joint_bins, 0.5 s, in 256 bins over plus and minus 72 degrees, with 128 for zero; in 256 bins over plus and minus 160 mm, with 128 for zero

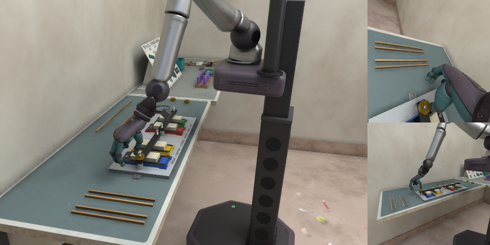R joints -58 58 7 97 41 -16 -37, 319 498 70, 1 -1 -100, 60 80 0, 47, tips -13 12 119, 24 74 125, 6 74 125, -10 40 66, -21 39 60. Torso joints 795. Base. Camera -137 1280 573, 31 -87 -39, -94 -34 1

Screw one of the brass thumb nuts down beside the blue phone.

147 124 143 147 109 114 133 122 143 137 128 128 128 128 128 128 128 128 128 128 128 128 128 128 127 128 128
